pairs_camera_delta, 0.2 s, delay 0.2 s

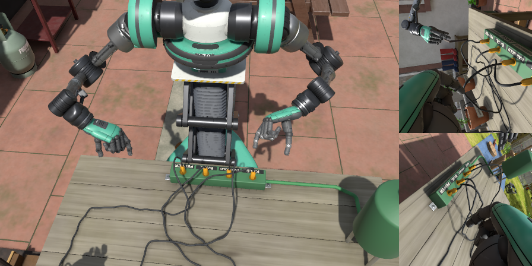R -267 62 1067, 8 83 56, 100 -5 -7, 54, tips 15 0 124, 15 94 125, 6 44 74, -10 40 66, -21 39 60. L 215 44 1014, -20 98 1, 96 20 -17, 54, tips 15 1 124, 15 -94 125, 6 -44 74, -10 -40 66, -21 -39 59. Base. Camera 1035, -4 -63 -78

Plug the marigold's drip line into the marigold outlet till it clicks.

R: position x=-2 y=+0 z=+0 rotation rx=-0.1 ry=+0.0 rz=+0.3 grip=+1 thumb thumb_x=+0 thumb_y=-1 thumb_z=+0 index index_x=+0 index_y=+0 index_z=+0 middle middle_x=+0 middle_y=+0 middle_z=+1 ring ring_x=+0 ring_y=+0 ring_z=+0 little little_x=+0 little_y=+0 little_z=+0 | L: position x=+15 y=-6 z=-4 rotation rx=+2.6 ry=-0.1 rz=-1.0 grip=-1 thumb thumb_x=+0 thumb_y=+0 thumb_z=+0 index index_x=+1 index_y=+0 index_z=-1 middle middle_x=+0 middle_y=+0 middle_z=+0 ring ring_x=+0 ring_y=-1 ring_z=-1 little little_x=+0 little_y=+0 little_z=+0
